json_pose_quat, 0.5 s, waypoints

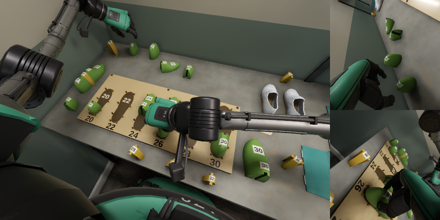R 308 117 58, 34 -1 -94, 1 100 0, 16, tips 15 25 124, 15 67 125, 7 45 63, -10 43 56, -22 42 51. L 666 416 84, 51 8 -86, -14 99 1, 29, tips 15 -16 124, 16 -77 126, 6 -43 74, -10 -41 66, -22 -39 60. Base. Head 20 51. Camera 124 26 467, 48 22 -85, 34 -94 -4
{"right": {"position": [0.308, 0.117, 0.058], "rotation": [0.173, 0.007, 0.985, -0.003], "gripper": 0.016, "thumb": [0.015, 0.025, 0.124], "index": [0.015, 0.067, 0.125], "middle": [0.007, 0.045, 0.063], "ring": [-0.010, 0.043, 0.056], "little": [-0.022, 0.042, 0.051]}, "left": {"position": [0.666, 0.416, 0.084], "rotation": [0.267, -0.066, 0.961, 0.022], "gripper": 0.029, "thumb": [0.015, -0.016, 0.124], "index": [0.016, -0.077, 0.126], "middle": [0.006, -0.043, 0.074], "ring": [-0.010, -0.041, 0.066], "little": [-0.022, -0.039, 0.060]}, "base": [0.000, 0.000, 0.000], "head": [0.351, 0.893]}

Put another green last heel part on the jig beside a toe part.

{"right": {"position": [0.310, 0.122, 0.050], "rotation": [0.173, -0.002, 0.985, -0.002], "gripper": 0.000, "thumb": [0.016, 0.048, 0.117], "index": [0.019, 0.044, 0.117], "ring": [-0.011, 0.044, 0.055], "little": [-0.022, 0.041, 0.051]}, "left": {"middle": [0.006, -0.044, 0.074]}, "head": [0.351, 0.891]}
